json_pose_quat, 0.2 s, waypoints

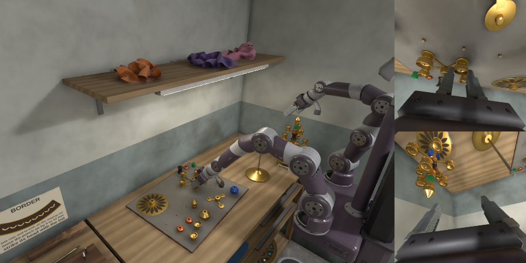R 372 -271 379, 59 -15 -79, 25 97 0, 94. L 624 246 47, 61 6 -79, -10 100 0, 30. Base. Camera -61 1011 843, 60 -67 -43, -74 -67 2
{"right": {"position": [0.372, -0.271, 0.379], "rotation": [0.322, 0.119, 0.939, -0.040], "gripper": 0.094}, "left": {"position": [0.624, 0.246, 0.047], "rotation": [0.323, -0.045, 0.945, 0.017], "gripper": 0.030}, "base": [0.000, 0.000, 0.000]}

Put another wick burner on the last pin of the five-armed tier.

{"right": {"position": [0.373, -0.270, 0.378], "rotation": [0.318, 0.119, 0.940, -0.040]}, "left": {"position": [0.624, 0.246, 0.045], "rotation": [0.322, -0.050, 0.945, 0.019], "gripper": 0.041}}
